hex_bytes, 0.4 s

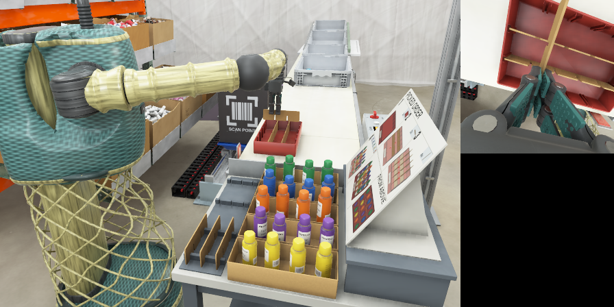R 192 502 1583, -1 100 0, -26 0 -97, 2. Base. Camera 631, -1 41 91, 100 2 0

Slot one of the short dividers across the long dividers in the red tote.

8057388627EF809811FFF800800800
